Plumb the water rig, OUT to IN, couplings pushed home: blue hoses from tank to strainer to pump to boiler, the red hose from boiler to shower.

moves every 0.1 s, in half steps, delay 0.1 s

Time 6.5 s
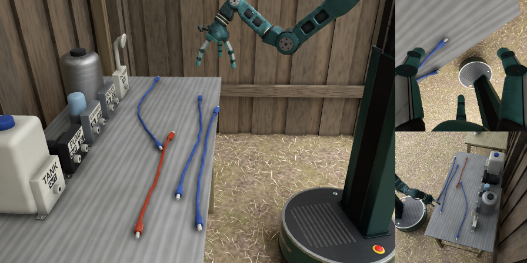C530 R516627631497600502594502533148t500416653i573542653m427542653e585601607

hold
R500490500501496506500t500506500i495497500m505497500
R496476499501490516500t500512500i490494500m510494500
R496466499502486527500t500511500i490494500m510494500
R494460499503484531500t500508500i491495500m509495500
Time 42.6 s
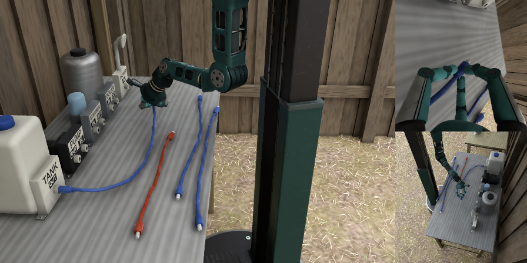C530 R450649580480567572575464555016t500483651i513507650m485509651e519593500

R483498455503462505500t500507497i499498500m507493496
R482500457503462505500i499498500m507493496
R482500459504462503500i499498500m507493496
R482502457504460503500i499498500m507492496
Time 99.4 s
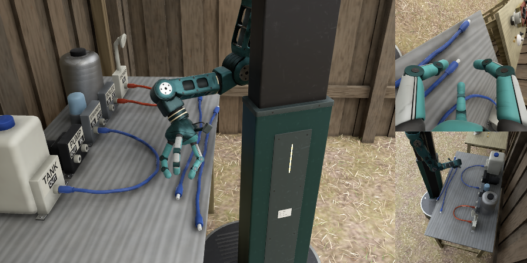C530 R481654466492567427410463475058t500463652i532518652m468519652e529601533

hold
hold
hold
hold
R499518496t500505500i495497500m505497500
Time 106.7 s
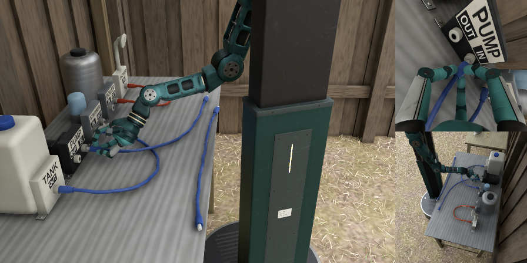C530 R413657511418557510482459589016t500483650i513507651m485509651e519598536

R494500501i500498500m507490495
R496500501t500508496i499497499m509489494
Rt500509495i497496498m510488493
Rt500510495i497495498m511488493
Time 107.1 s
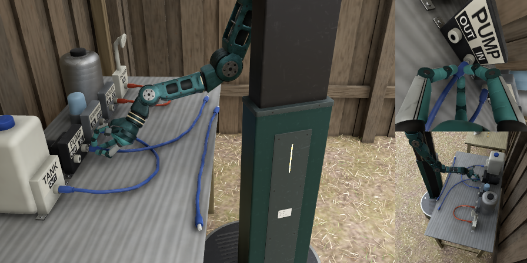C530 R413657511418557510482459589016t500483650i513507651m485509651e519598536

Rt499512494i493493496m514486490
R492496501t499519489i483487488m523481482
R488494502t499522486i480485485m526479478
R481498503i481486486m526479479
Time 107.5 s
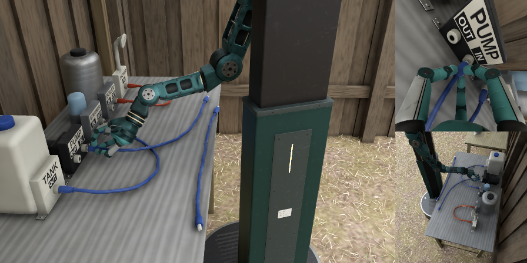C530 R412656511418556510482459589013t500484649i510506649m486508651e518597536

R479502503i483487487m526479478
R477502503t499522487i483487488m526479478
R480502501t499522487i483487488m526479478
R482502501t499522487i484488489m526479478
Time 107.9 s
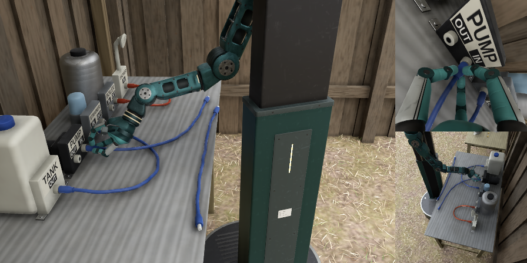C530 R410656511418557510482459589013t500484649i510506649m486508651e515596535

Rt499522487i484488489m526478478
Rt499522487i484488490m526478478
Rt499522487i484488490m526478478
Rt500519489i477487482m528484479
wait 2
R490502500
R496500499
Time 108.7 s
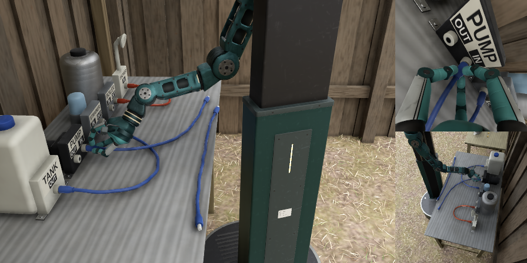C530 R410656511418556510482459589013t500484649i510506649m486508651e515597535

R500500500
R502500500
hold
Rt500517491i481489486m526485482
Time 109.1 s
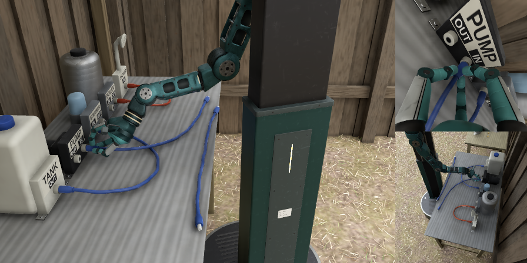C530 R411656511418556510482459589012t500484649i510506648m486508651e517597535

R502502500t500513494i486492491m520488487
R502502500500500498500
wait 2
R498502500t500507497i493496496m510494495
Rt500500499i499500500m501500500
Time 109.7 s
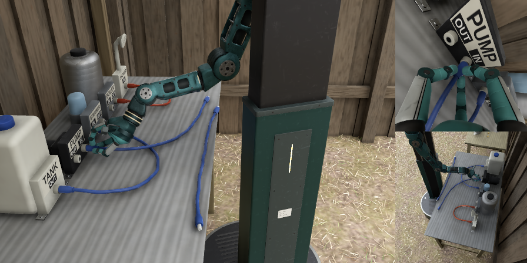C530 R411656511418557510482459589014t500483650i510506649m485509651e516597535

R498500500t500499500i501501500m499500500
R498498500t500499500i502501500m499501499
R500496500t500498500i502501500m499501499
Rt500498500i503502501m498501500
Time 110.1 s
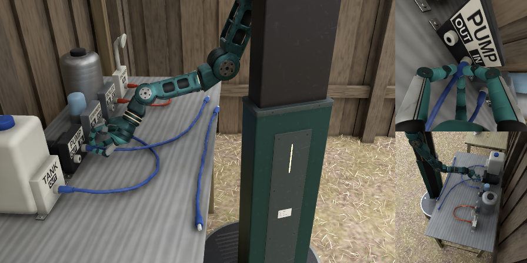C530 R411656511418557510482459589018t500480650i512507649m483510651e517597535

R502496500t500490501i511506502m491505501
Rt500484502i517510503m486508501
Ri516509503
Rt500492501i511506502m492505501
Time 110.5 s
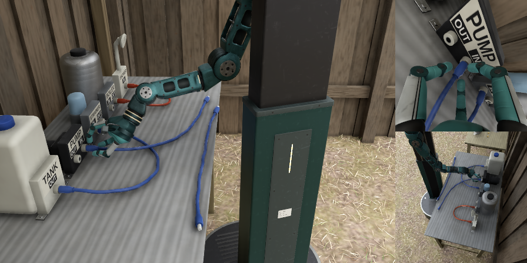C530 R411655511418557510482459589048t500466652i526515652m472516652e517597535

Rm496502500
R500498500t500498500i503502500
R506482499
R514464502500502500500
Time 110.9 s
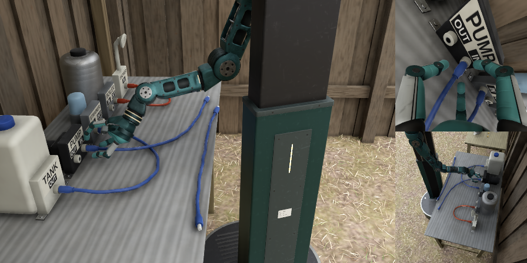C530 R412653511418557510482459589057t500463652i532518652m468519652e518598536

R530454517500512500500
R547456538500522498500
R556470553498530498500
R559488566498536498500
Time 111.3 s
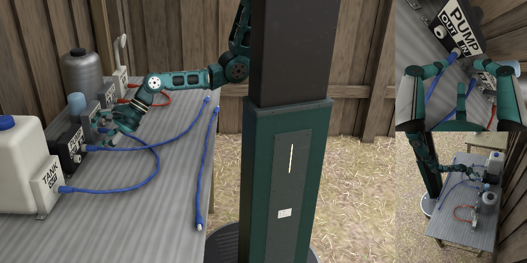C530 R420645518421558521494459591058t500463652i532518652m468519652e529601538

R560498570498540498500
R560500570498540498500
R560498570499540496500
R562498570499540496500
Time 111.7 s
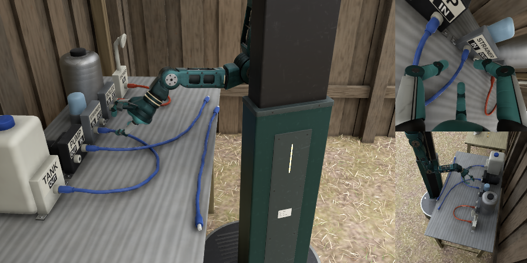C530 R433645534432560541519461590058t500463652i532518652m468519652e541603541

R562498570498540498500
R560500570498540498500
R558498572499540496500
R560498572499540496500
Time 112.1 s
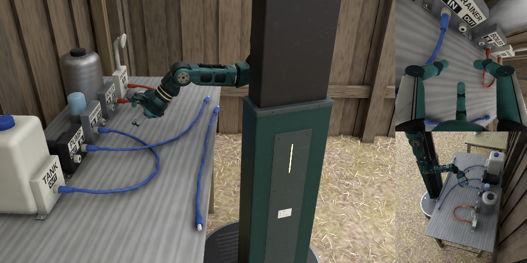C530 R449644552450563560547461580058t500463652i532518652m468519652e550603543

R560498572499538496500
R558498570499538496500
R560498570499540496500
R560498572498540498500
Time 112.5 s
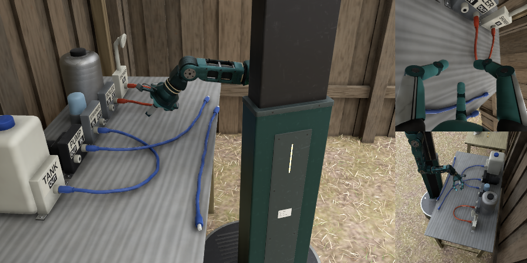C530 R462644567471565570566461564058t500463652i532518652m468519652e556603543

R558498572498540498500
R558498572499540496500
R560498572499538496500
R559498574499538496500
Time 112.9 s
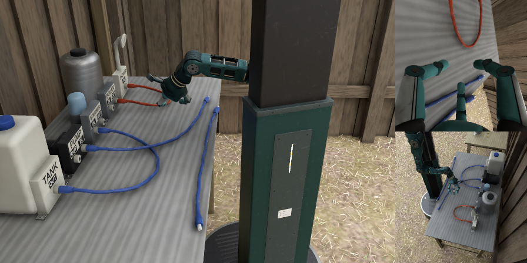C530 R474644581490567574579461546058t500463652i532518652m468519652e559602542

R559498574499540496500
R558498572501540496500
R558498572501538496500
R557498574499538496500
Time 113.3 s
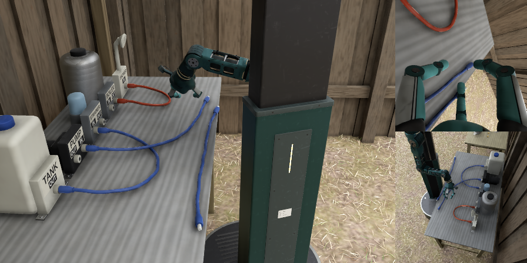C530 R487644596513568572588459522058t500463652i532518652m468519652e558602539

R557498574499540496500
R556504571499538496500
R548522558499530496500
R534542542498522498500
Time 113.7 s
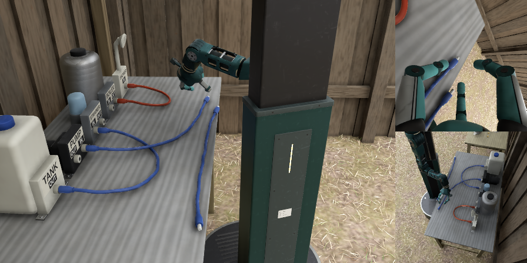C530 R500645611534568565590456499058t500463652i532519652m468519652e552603540

R517550523500512498500
R505544507
R500526500
R500510498
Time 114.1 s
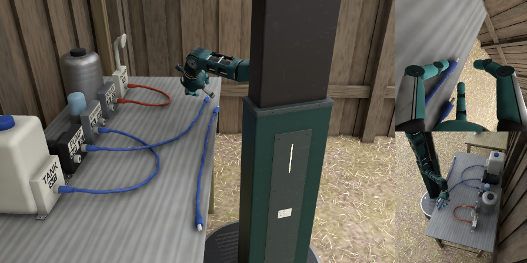C530 R502654614538568563589456494058t500463652i532519652m468519652e551603540

hold
hold
hold
R502520498t500505500i495497500m504498500
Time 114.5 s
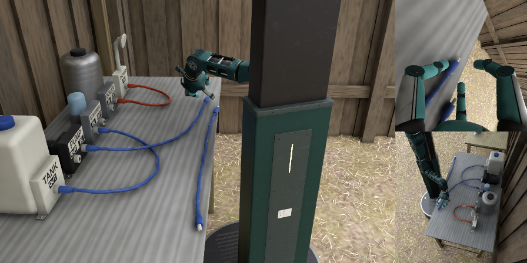C530 R502654614538568563589456494058t500463652i532519652m468519652e551603540

R504540499502498502500t500511500i491495500m509495500
R504550499t500512500i490494500m510494500
R504546499t500512500i490494500m510494500
R502530500t500512500i490494500m510494500
